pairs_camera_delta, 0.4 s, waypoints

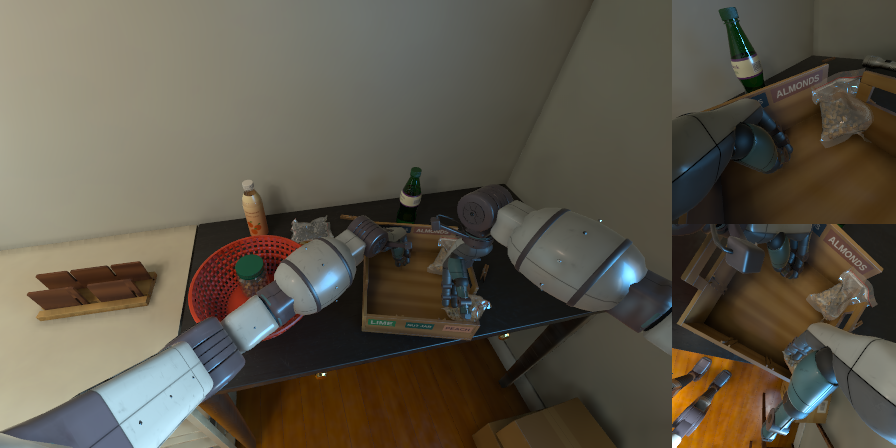R 288 195 733, -5 100 -7, 11 8 99, 119, tips 21 -14 152, 30 130 154, 6 130 155. L 211 118 966, 35 75 56, -31 66 -68, 0, tips 23 -60 150, 32 -69 155, 7 -51 147. Base. Head 12 44. Camera 1528, 0 -72 -69

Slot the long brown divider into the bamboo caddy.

R: position x=+0 y=-1 z=-6 rotation rx=-2.0 ry=+0.7 rz=+0.0 grip=-11 thumb thumb_x=+0 thumb_y=-1 thumb_z=+0 index index_x=+0 index_y=-1 index_z=+0 middle middle_x=-1 middle_y=-31 middle_z=-1 | L: position x=-2 y=+20 z=+18 rotation rx=-0.6 ry=-0.3 rz=+0.3 thumb thumb_x=+3 thumb_y=-27 thumb_z=-14 index index_x=-3 index_y=+25 index_z=-12 middle middle_x=+0 middle_y=-2 middle_z=+2 | base forward=+0 left=+0 turn_left=+0.0 | head pan=-0.1 tilt=+0.0
